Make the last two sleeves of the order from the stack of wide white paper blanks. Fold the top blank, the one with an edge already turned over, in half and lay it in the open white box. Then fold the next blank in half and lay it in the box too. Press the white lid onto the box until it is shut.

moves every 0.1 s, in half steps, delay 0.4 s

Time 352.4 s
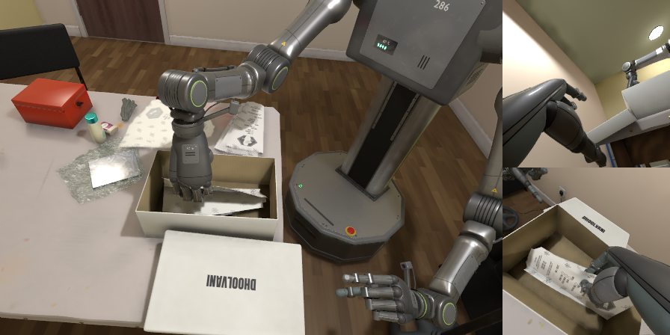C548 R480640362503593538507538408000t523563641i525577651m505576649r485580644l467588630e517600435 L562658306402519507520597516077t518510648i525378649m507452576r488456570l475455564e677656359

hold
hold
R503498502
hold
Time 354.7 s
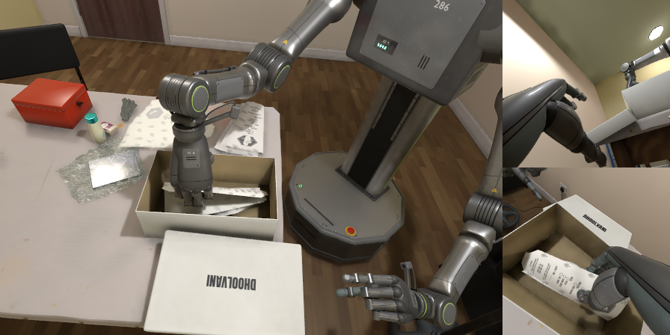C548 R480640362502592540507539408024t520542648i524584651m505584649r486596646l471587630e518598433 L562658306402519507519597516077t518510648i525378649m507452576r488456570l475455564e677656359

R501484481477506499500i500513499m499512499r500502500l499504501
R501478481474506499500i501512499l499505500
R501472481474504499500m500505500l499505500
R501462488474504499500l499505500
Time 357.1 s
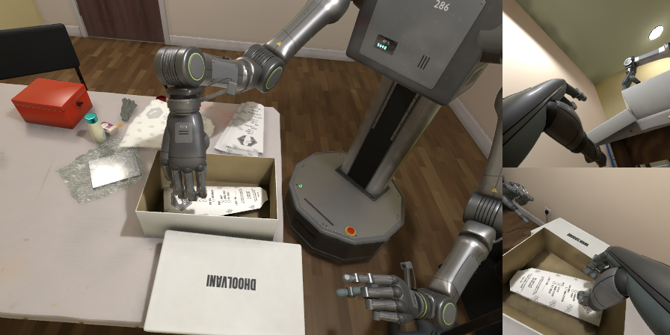C548 R478629359508598520500520402041t518540648i525600649m505600649r485600645l468600631e514602439 L562658306402519507520597516077t518510648i525378649m507452576r488456570l475455564e677656359

R488534525516500501500i500489500m500489500r500489500l500490500
R489536524514500500500i500489500m500489500r500489500l500489500
R490536522514500500500i500494500m500494500r500494500l500489500
R491532520512500501500i500494500m500494500r500494500l500495500
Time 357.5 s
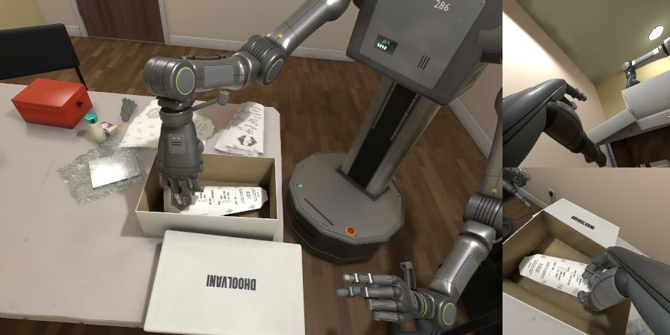C548 R475635365512591539497539408027t518541648i525586649m505586649r485586645l467591630e513594435 L562658306402519507519597516077t518510648i525378649m507452576r488456570l475455564e677656359

R494520515509500501500t500502499i500498499m500499499r500496500l501495500
Rt501509497i500495498m500497498
Rt500499500i500499500m500499500
R502498504t500504499i500497500m500497500l500499500
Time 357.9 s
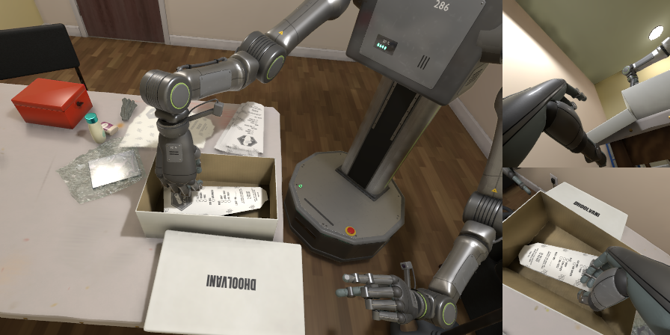C548 R473641369512587547497548412015t518541648i525575649m505574650r485575645l467577630e513591434 L562658306402519507520597516077t518510648i525378649m507452576r488456570l475455564e677656359

Rt500508497i499494498m500496499
Rt501515495i499491497m500495498
R502504504t499493502i500502501m500501501
R502514504
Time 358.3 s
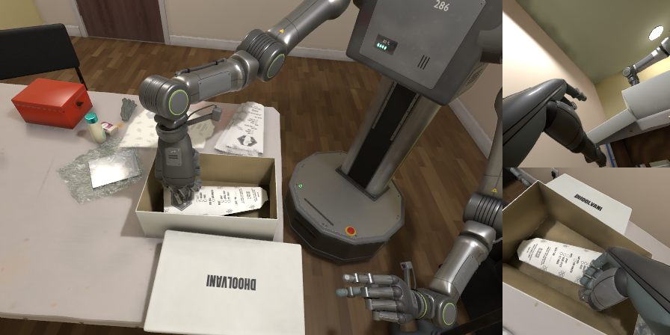C548 R473643370512586550497550414008t519545647i525571649m505571649r485571645l468574630e513590433 L562658306402519507519597516077t518510648i525378649m507452576r488456570l475455564e677656359

R502524504497500501500
R503530502
R503532502
R502530501
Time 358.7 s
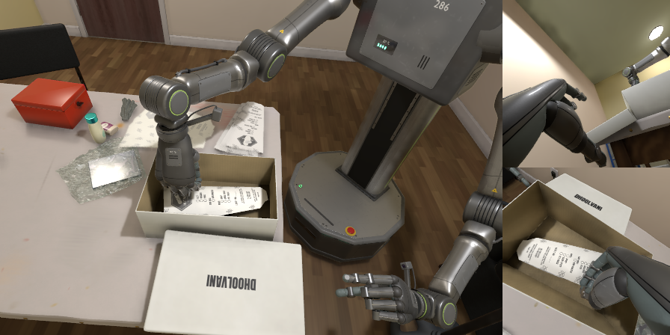C548 R473644370512586550497550414002t518549646i525568648m505569648r485571645l467574630e513590433 L562658306402519507519597516077t518510648i525378649m507452576r488456570l475455564e677656359

R502530501497500501500
R502530501
R502524504
R502514504
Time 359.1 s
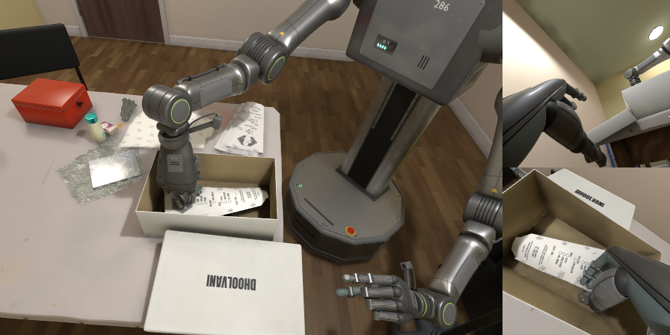C548 R473649370512586549497550413012t517541648i525570649m505570649r485571645l467574630e514592433 L562658306402519507520597516077t518510648i525378649m507452576r488456570l475455564e677656359

hold
hold
Rm499501500
hold
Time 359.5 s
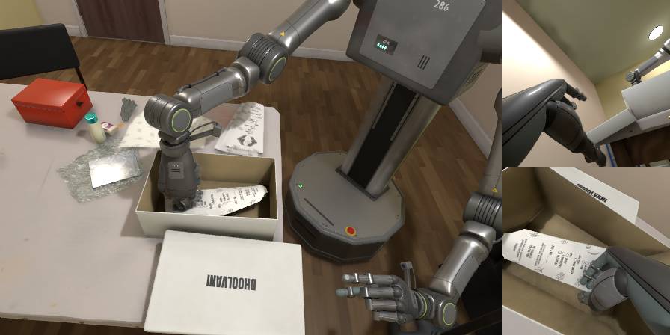C548 R472654369512587548497549413012t517541648i525570649m505570649r485571645l467574630e514592433 L562658306402519507520597516077t518510648i525378649m507452576r488456570l475455564e677656359

hold
hold
R503496507
Rm500502500
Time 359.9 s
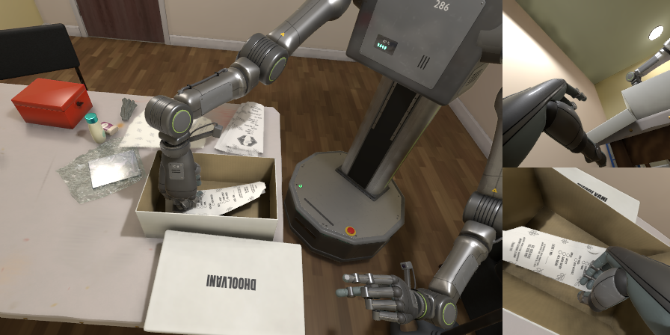C548 R472655369512587548497549413012t517541648i525570649m505570649r485571645l467574630e514592433 L562658306402519507519597516077t518510648i525378649m507452576r488456570l475455564e677656359

hold
hold
hold
Rm501501500
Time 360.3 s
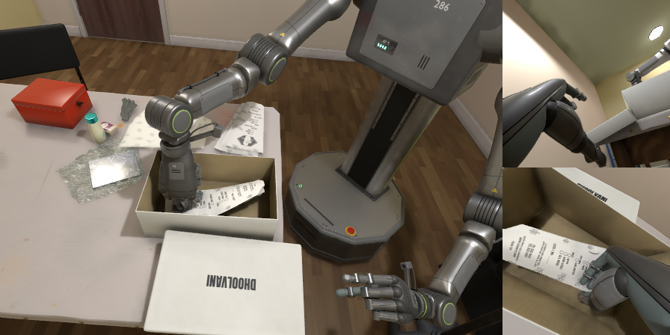C548 R473655369512587548497549413012t517541648i525570649m504570649r485571645l467574630e514592433 L562658306402519507519597516077t518510648i525378649m507452576r488456570l475455564e677656359

hold
Rm501500501
Rm500500501
hold
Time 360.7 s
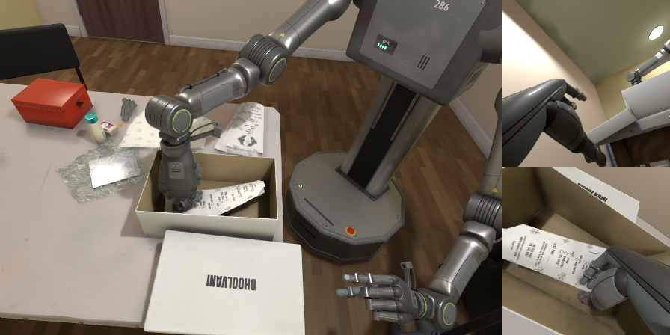C548 R473655369512587548497549413012t517541648i525570649m504571649r485571645l467574630e514593434 L562658306402519507519597516077t518510648i525378649m507452576r488456570l475455564e677656359

hold
R504502505498500499500
R503506507
hold
R503500507
R505488506m499500500
R510472507
R513460506503500499500
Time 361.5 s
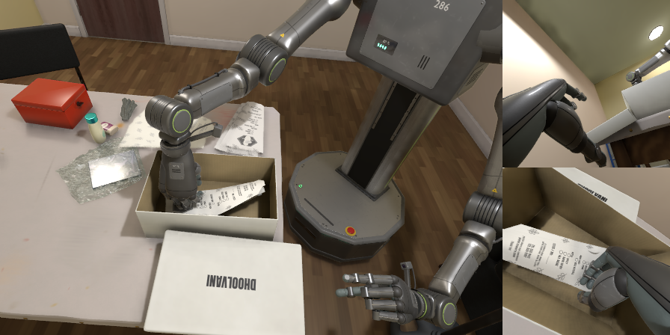C548 R473655369512587548497548412012t517541648i525570649m505571649r485571645l467574630e514593434 L562658306402519507519597516077t518510648i525378649m507452576r488456570l475455564e677656359

R514452505504500501500
R518452505506500499500m501500500
R524454504506500499500
R530460506506500499500
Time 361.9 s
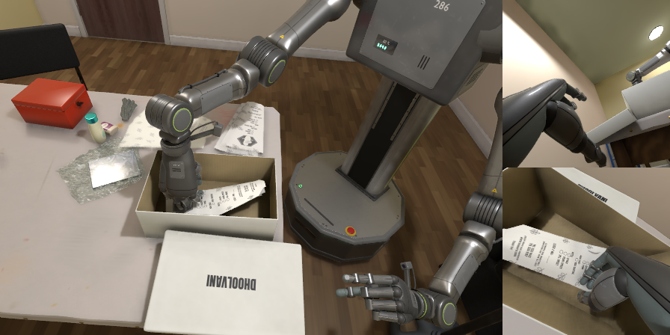C548 R473654370512587547497548412012t517541648i525570649m504571649r485571645l467574630e514595434 L562658306402519507520597516077t518510648i525378649m507452576r488456570l475455564e677656359

R530468506507500500500
R521480505
R512488503
hold
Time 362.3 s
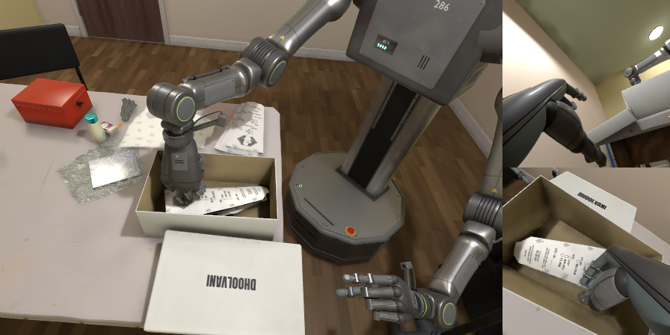C548 R476646370512586550497550414012t517541648i525570649m505571649r485571645l467574630e515595434 L562658306402519507519597516077t518510648i525378649m507452576r488456570l475455564e677656359

hold
hold
hold
hold
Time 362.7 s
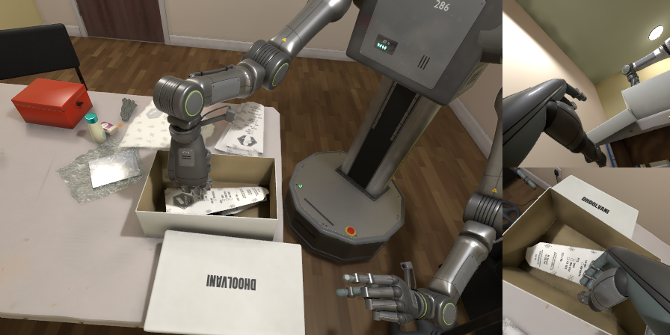C548 R480642370512584552497553415012t517541648i525570649m505571649r485571645l467574630e516596433 L562658306402519507519597516077t518510648i525378649m507452576r488456570l475455564e677656359

R499478504494498501500 L493476510501502491500
R498456503488498499500 L485454514501502484500
R495438504486500500500 L479430520502502475500
R495434504483500500500 L479422524502502472500
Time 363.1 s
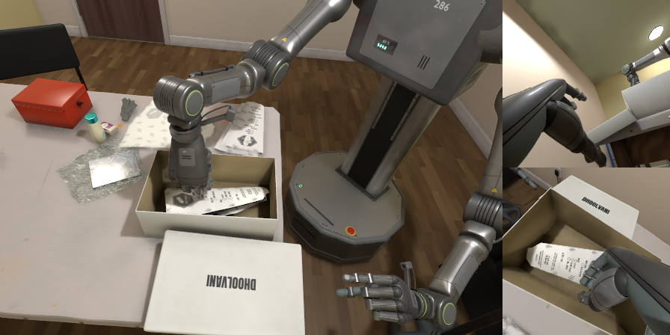C548 R480642370512584553497553415012t517541648i525570649m505571649r485571645l467574630e517596433 L562658306402519507519597516077t518510648i525378649m507452576r488456570l475455564e677656359

R495434504483500500500 L477418523503502471500
R495438504484500499500 L478422521502502472500
R494442505486500500500 L479424520501502474500
R494444505486500500500 L479428520501502477500
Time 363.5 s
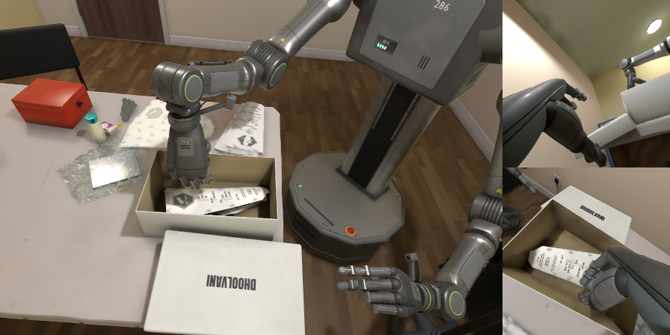C548 R479635370512587547497548412012t517541648i525570649m505571649r485571645l467574630e515597435 L559651308405529509530594516077t518510648i525378649m507452576r488456570l475455564e680655359

R491448513486502500500 L478432521501502477500
R486454524486502500500 L477436523501500477500
R481458535484502502500 L475436522502500475500
R477462545484504502500 L472436524501502474500
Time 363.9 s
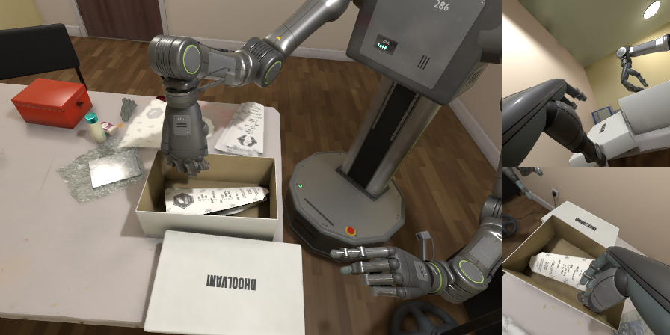C548 R478625370511592538497539408012t517541648i525570649m505571649r485571645l467574630e512597437 L556639312411544511546587517077t518510648i525378649m507452576r488456570l475455564e683653354

R469470564483504503500 L460434531501502470500
R459482588482506502500 L447430539503502463500
R451492604481508504500 L429432551503502461500
R448496612481508504500 L416440559503500461500
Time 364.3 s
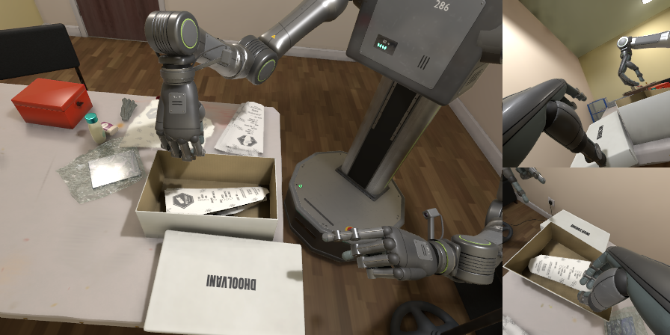C548 R475617373511595529496530405012t517541648i525570649m505571649r485571645l467574630e508598442 L552628315419557512558580517077t518510648i525378649m507452576r488456570l475455564e681649348

R448498612481508504500 L406456567503500463500
R448498612481508504500 L402470569502502465500
R448498612481506504500 L400482572501502467500
R449496611481506504500 L399488574501504467500
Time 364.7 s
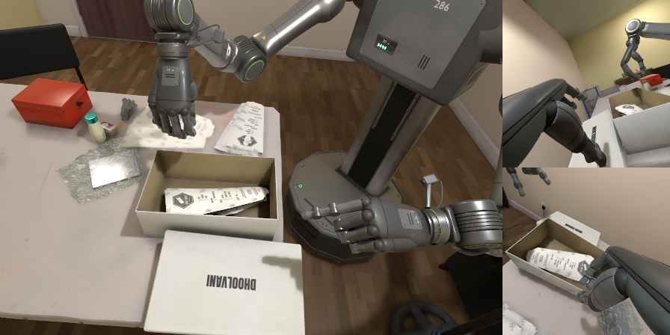C548 R468614387509598518492519402012t517541648i525570649m505571649r485571645l467574630e502604456 L542618323433572515574565516077t518510648i525378649m507452576r488456570l475455564e667645340

R449496611481508504500 L397490573502502468500
R449496611481508504500 L398490571502502468500
R449498611481508504500 L398490571501502470500
R451498607481508504500 L400490572500504468500
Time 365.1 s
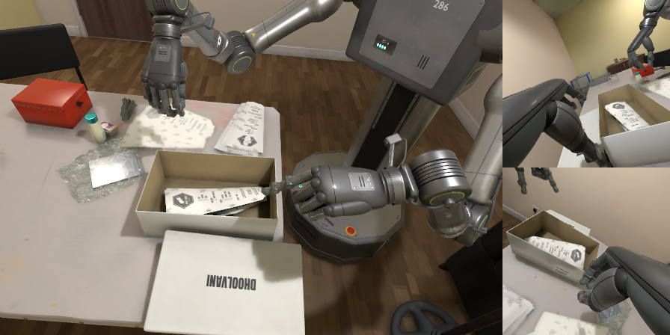C548 R459614406506600506487506401012t517541648i525570649m505571649r485571645l467574630e494611478 L526614334449585516586548517077t518510648i525378649m507452576r488456570l475455564e636642344

R459498593483506503500 L398492571500504468500
R468496572486504503500 L398492571501502470500
R482496544 L400500570502502468500
R494498520496502499500 L403508565502502468500
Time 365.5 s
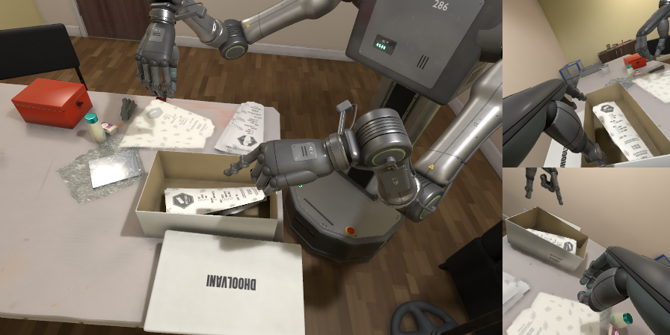C548 R449614424504600493483494402012t517541648i525570649m505571649r485571645l467574630e490612504 L508613347467592519594531516077t518510648i525378649m507452576r488456570l475455564e609635355

L419528556501502474500
L438548542498500484500
R503496499 L462568525
L479578513
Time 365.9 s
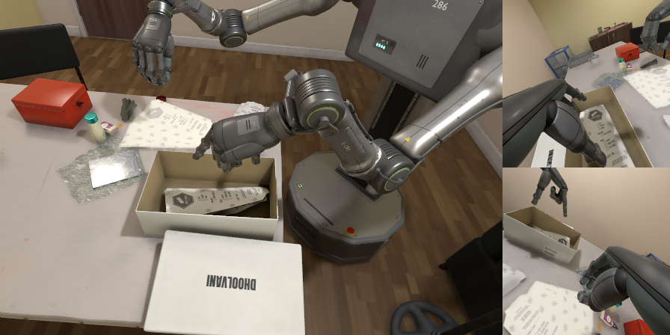C548 R444614436502599486480486403012t517541648i525570649m505571649r485571645l467574630e490609522 L491613360487597521598511514077t518510648i525378649m507452576r488456570l475455564e588621366

L489586505
L493588503
L494580501
L497568501500500500500
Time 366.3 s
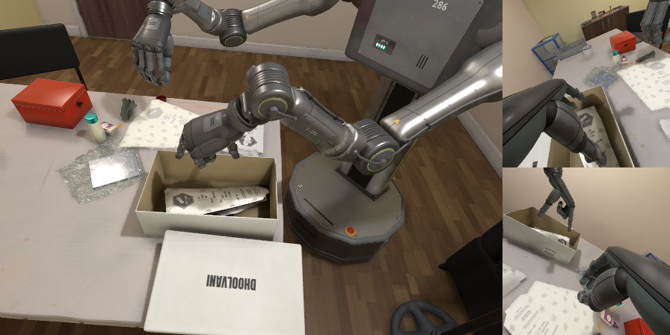C548 R444614436503599485480486403012t517541648i525570649m505571649r485571645l467574630e490609524 L481622367497598520599500513077t518510648i525378649m507452576r488456570l475455564e578613373

L499542502
L502520501
hold
hold
